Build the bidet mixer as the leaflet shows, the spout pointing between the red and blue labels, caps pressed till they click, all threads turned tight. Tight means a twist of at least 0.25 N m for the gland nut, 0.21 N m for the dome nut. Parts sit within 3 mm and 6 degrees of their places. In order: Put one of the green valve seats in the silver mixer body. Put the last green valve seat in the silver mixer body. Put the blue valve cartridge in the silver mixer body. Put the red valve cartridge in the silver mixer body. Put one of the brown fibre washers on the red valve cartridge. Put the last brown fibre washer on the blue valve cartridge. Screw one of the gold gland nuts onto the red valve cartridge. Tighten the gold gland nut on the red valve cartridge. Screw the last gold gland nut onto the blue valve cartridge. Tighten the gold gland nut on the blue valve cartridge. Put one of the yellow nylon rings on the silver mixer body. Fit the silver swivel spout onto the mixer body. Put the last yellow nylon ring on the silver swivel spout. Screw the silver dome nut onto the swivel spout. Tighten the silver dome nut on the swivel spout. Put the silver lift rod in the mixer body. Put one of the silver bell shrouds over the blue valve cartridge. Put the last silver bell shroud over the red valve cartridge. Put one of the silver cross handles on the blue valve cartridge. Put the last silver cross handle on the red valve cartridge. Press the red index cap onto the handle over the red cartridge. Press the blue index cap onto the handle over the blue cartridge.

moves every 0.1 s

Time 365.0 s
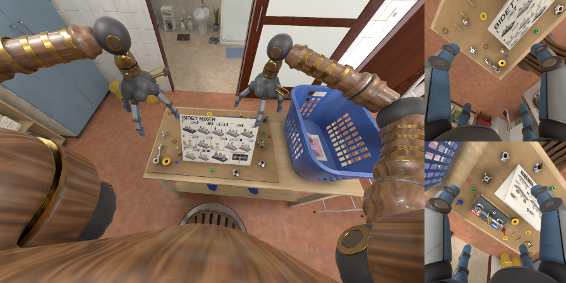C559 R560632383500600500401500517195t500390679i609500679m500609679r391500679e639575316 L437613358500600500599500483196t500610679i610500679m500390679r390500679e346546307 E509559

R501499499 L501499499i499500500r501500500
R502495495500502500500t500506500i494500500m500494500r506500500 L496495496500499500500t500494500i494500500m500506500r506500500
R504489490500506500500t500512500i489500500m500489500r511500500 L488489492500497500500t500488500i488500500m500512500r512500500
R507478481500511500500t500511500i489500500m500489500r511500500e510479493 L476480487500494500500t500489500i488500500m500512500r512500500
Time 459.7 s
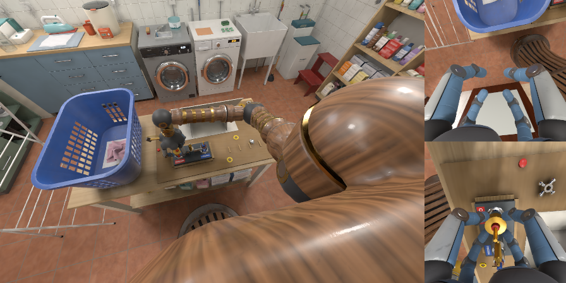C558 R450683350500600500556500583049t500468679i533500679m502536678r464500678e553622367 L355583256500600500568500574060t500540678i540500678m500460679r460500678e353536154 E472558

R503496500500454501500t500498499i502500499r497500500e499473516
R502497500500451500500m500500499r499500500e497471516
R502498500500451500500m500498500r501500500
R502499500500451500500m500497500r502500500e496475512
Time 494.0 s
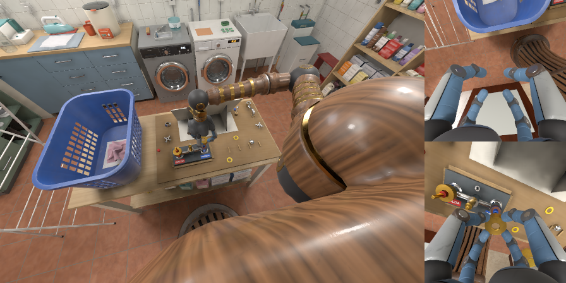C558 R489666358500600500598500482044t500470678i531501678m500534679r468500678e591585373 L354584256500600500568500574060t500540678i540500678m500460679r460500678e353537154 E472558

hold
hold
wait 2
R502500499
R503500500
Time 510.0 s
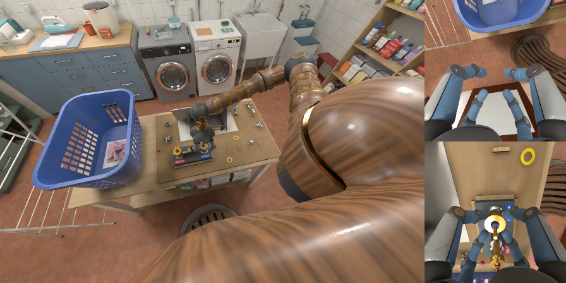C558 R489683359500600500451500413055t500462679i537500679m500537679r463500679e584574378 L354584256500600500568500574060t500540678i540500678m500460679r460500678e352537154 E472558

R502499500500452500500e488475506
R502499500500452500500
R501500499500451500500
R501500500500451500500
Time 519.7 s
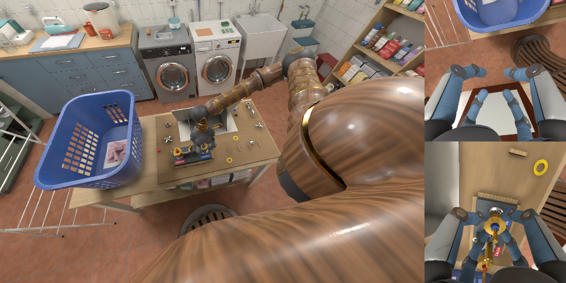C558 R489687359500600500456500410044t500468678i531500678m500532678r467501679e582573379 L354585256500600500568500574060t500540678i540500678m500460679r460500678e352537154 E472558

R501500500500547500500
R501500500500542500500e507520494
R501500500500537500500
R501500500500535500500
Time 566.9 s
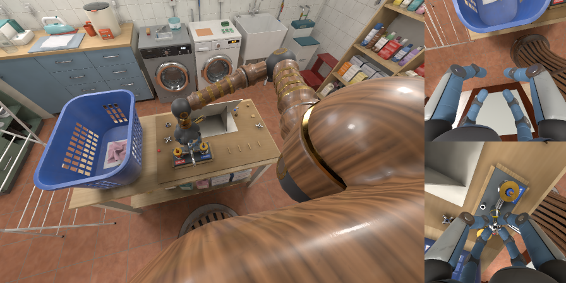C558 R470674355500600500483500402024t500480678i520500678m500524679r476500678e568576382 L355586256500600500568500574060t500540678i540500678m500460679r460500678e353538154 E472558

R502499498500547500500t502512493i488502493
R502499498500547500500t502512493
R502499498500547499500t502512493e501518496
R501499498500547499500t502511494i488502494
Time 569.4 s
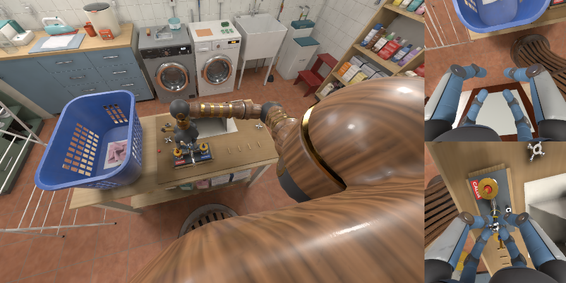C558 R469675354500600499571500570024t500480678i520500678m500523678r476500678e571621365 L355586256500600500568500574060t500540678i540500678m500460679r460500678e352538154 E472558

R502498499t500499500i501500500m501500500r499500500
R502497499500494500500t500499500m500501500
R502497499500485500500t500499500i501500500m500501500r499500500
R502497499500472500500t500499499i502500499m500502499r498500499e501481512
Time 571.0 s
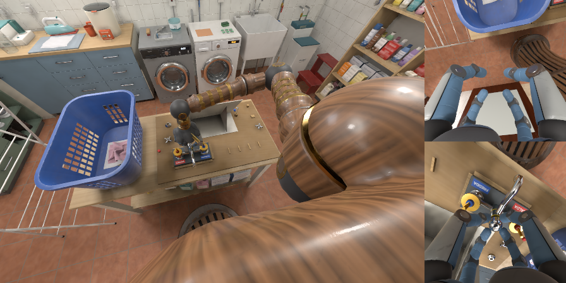C558 R470674354500600501400500494035t500473679i527500679m501527679r473500679e569586380 L355586256500600500568500574060t500540678i540500678m500460679r460500678e352538154 E472558

R501499500499452500500e494480505
R501499500499452500500
R501499499500452500500e492481504
R502499499500452500500
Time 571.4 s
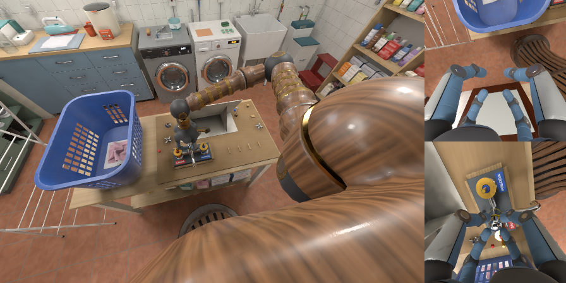C558 R470674354500600500431500428035t500473679i528500679m501528679r473500679e566577382 L355586256500600500568500574060t500540678i540500678m500460679r460500678e352538154 E472558

R502499499500452500500e493482503
R501500500500452501500
R501499500500453501500e493483502
R502500499500454500500
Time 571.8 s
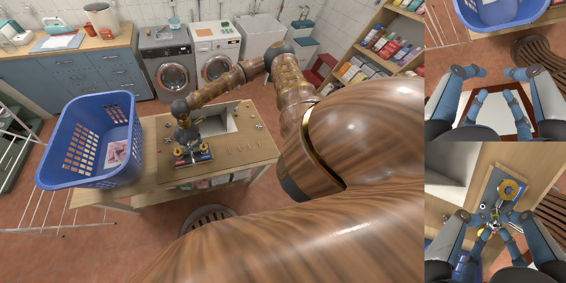C558 R470674354500600500489500401035t500473679i528500679m501528679r473500679e564569383 L355586256500600500568500574060t500540678i540500678m500460679r460500678e352538154 E472558

R501499500500454500500
R501499500500454500500e493483502
R502499500500454500500
R502499500500454500500
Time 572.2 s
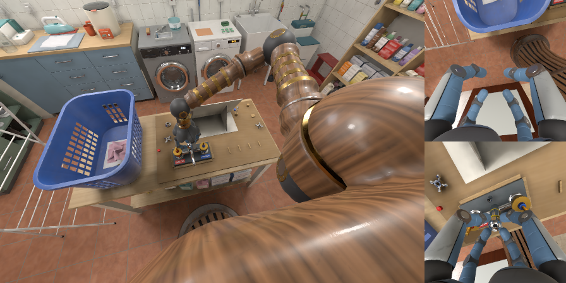C558 R470673354500600500564500423035t500473679i528500679m501528679r473500679e561561384 L355585256500600500568500574060t500540678i540500678m500460679r460500678e353537154 E472558

R501499499500454500500e494487501
R501500499500454500500
R501501500500454500500e491489500
R502502500499459500500
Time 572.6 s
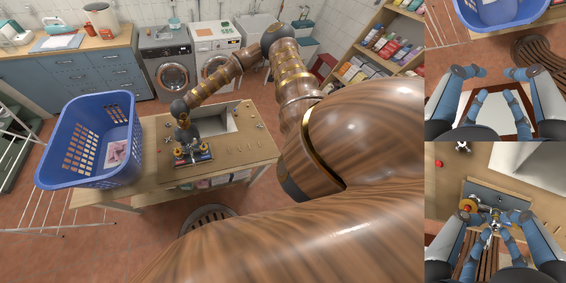C558 R470674354500600500599500484035t500473679i528500679m501528679r473500679e557556384 L355586256500600500568500574060t500540678i540500678m500460679r460500678e353537154 E472558

R502500500499466500500
R501500499500479501500e496494500
R501500499500492501500
hold
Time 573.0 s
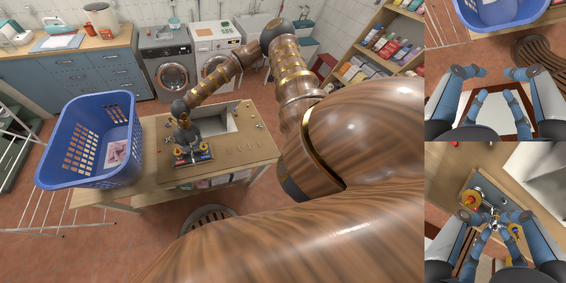C558 R470675354500600500599500510035t500473679i528500679m501528679r473500679e556553384 L355586256500600500568500574060t500540678i540500678m500460679r460500678e353538154 E472558

hold
R502499500500502500500t500502500i498500500m499498500r501500500
R502499500500504500500t500505500i495500500m499495500r505500500
R501499500500505500500t500505500i495500500
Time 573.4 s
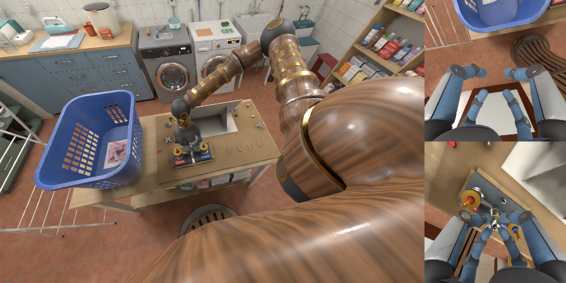C558 R470674354500600499600500506030t500475679i525500679m500525679r475500679e557554384 L355586256500600500568500574060t500540678i540500678m500460679r460500678e353538154 E472558

R501500499501508500500t500505500i494500500m500494500r505500500
R501500499501518500500t500500499i494500500m500494500r502500500
R502499500500528500500t500504498i495500498m500495498r505500498
R502500500500537500500t500508495i488500493m500489493r511499494e504511500
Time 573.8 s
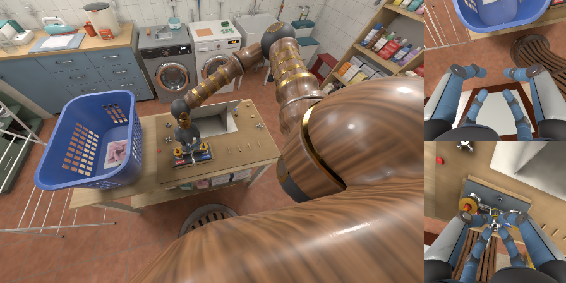C558 R470674354500600500596500473026t500476679i522499680m500522680r477501679e558556384 L355586256500600500568500574060t500540678i540500678m500460679r460500678e353537154 E472558

R501500499500544500500t500513493i483501489m500484489r517499490
R501499499500547500500t500513494i483501490m500483490r518499490
R501498500500547500500m499484491r517499491e505512500
R501498499500547500500
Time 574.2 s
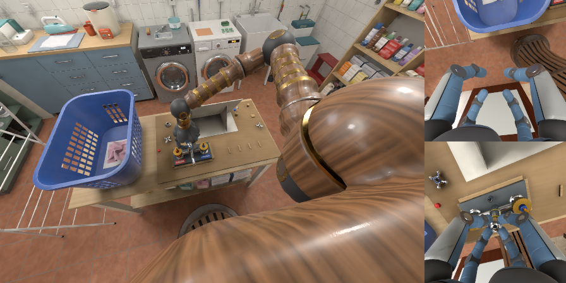C558 R470674354500600500562500421024t500478678i522500679m500522678r478501678e561561383 L355585256500600500568500574060t500540678i540500678m500460679r460500678e353537154 E472558

R502498499500547500500m499483491r517498491
R502498499500547500500e506513499
R501498499500547500500
R501498499500547500500
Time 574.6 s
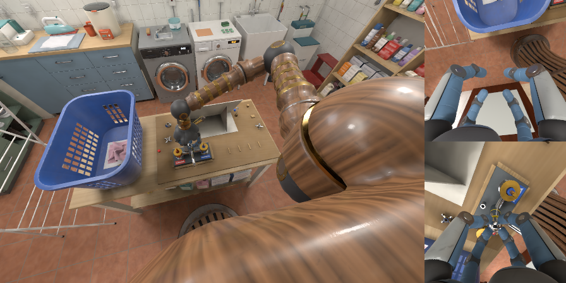C558 R470675354500600500484500401024t500478679i522500679m500522679r478501678e564569383 L355586256500600500568500574060t500540678i540500678m500460679r460500678e353538153 E472558

R501498499500546500500
R501498500500546500500e505515498
R501498500500547500500
R501498500500547500500
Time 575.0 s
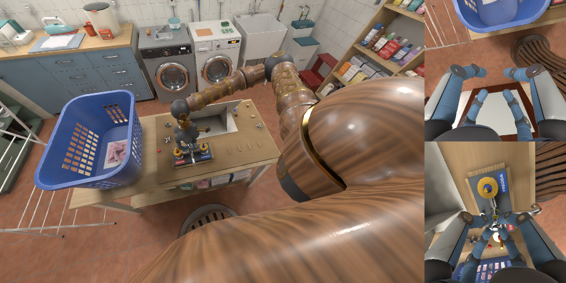C558 R470675354500600500423500437024t500478679i522500679m500522679r478501678e566577382 L355586256500600500568500574060t500540678i540500678m500460679r460500678e353538154 E472558

R502498500500547500500e505518496
R501498500500547500500
R501499500500547500500
R502498500500548500500e504519495
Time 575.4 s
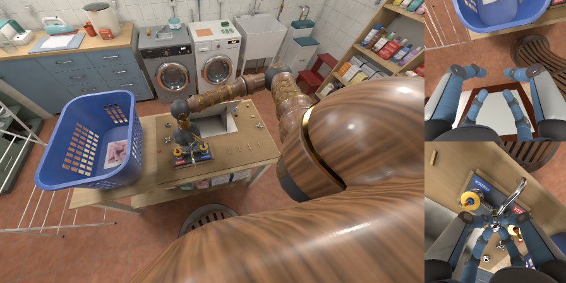C558 R470675354500600500400500505024t500478679i522500679m500522679r478501678e569586380 L355586256500600500568500574060t500540678i540500678m500460679r460500678e353538154 E472558

R502498500500549500500i483501490r517497491
R502499500500549500500
R502498500501549500500e503521493
R502498500501549500500
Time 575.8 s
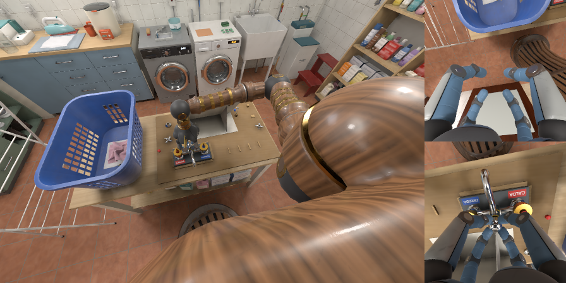C558 R470675354500600500431500573024t500478679i522500679m500522679r478501678e571596376 L355586256500600500568500574060t500540678i540500678m500460679r460500678e353538154 E472558

R502498499500549500500e503524491
R502498500500549500500
R502498500501549500500e501524489
R502498499501549500500
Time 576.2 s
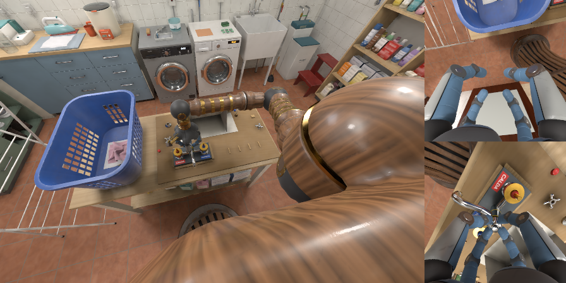C558 R470675354500600500501500600024t500478679i522500679m500522679r478501678e572608372 L355586256500600500568500574060t500540678i540500678m500460679r460500678e353538154 E472558

R502498499500550500500i483502490m498483490e500526487
R502498499500550500500
R502498499501549500500e497526486
R502498499501542500500
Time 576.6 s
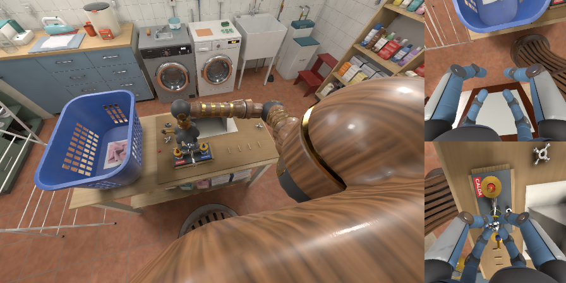C558 R470675354500600499569500572024t500478679i522500678m500522678r478500678e573620365 L355586256500600500568500574060t500540678i540500678m500460679r460500678e353538154 E472558

R502498499501532500500
R502498499500517500500
R502498499500505500500
hold
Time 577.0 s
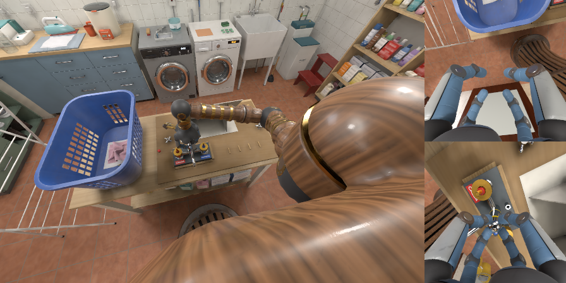C558 R470675354500600499584501554024t500478679i522500678m500522678r478500678e572626361 L355586256500600500568500574060t500540678i540500678m500460679r460500678e353538154 E472558

hold
Rt500508496i488501494m499488494r512498494
R502497499501497500500t500502499i496500499m500496499r504499499
R502496499501490500500t500499500i501500500m500501500r499500500e498489508
R501496499500481500500t500499500i501500500m500501500r499500500e499483511
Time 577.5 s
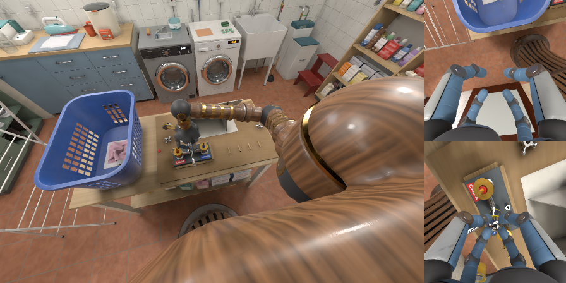C558 R470675354500600500578500562027t500476680i524501680m499523679r476500679e572624362 L355586256500600500568500574060t500540678i540500678m500460679r460500678e353538154 E472558

R501497499500467500500t500499499i501500499m500502499r498501499e499478514
R501498499500454500500t500498499i502500499m500502499r498501499
R501499499500449500500t500497499i503500499m500503499r497501499e500471517
R501499500500449500500m500503500
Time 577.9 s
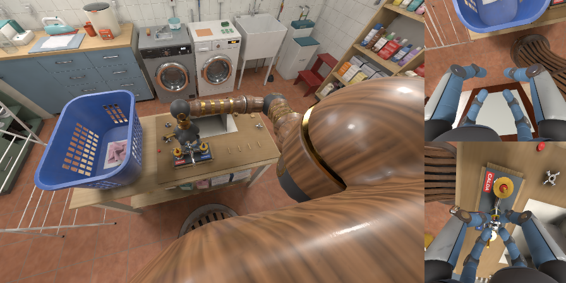C558 R470674354500600501520499598033t500473679i526501678m499526678r474501678e572613369 L355586256500600500568500574060t500540678i540500678m500460679r460500678e352538154 E472558

R502499500499450500500m500502500e499472514
R502499499499452500500
R502499499500452500500e497474511
R501499500500452500500r500499501
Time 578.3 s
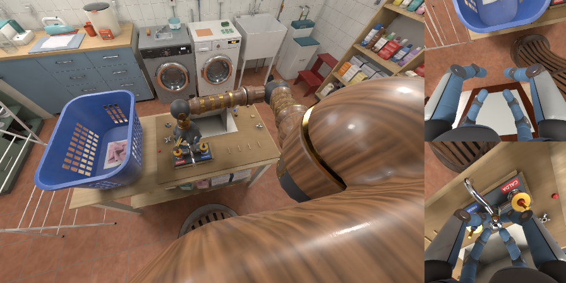C558 R470674354500600501447500585035t500472678i527501678m499527678r473501678e572601375 L355586256500600500568500574060t500540678i540500678m500460679r460500678e352538154 E472558

R501499500499452500500m501500501e496476509
R501500500499452500500
R501499500500452500500e496477508
R502499499500451501500
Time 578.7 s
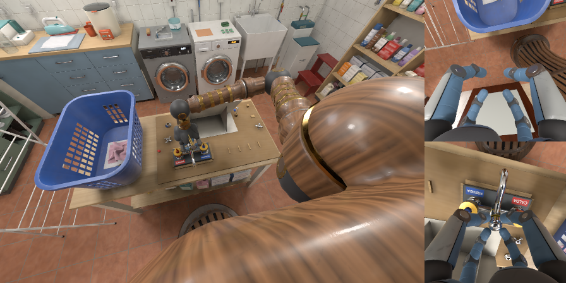C558 R470674354500600500403500525035t500472678i527501678m500527679r473500679e570591378 L355586256500600500568500574060t500540678i540500678m500460679r460500678e352538154 E472558

R502499499500451500500e495477507
R501499499500452500500
R501499500500452500500
R502499500500452500500e493481504
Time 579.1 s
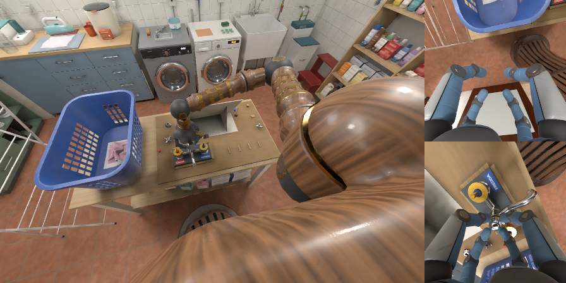C558 R470674354500600501412500452035t500472678i527501678m500527679r473500679e568581381 L355586256500600500568500574060t500540678i540500678m500460679r460500678e353538154 E472558

R502499500499452500500
R501499500499452500500e493479504
R501500499500452500500
R501499499500452500500
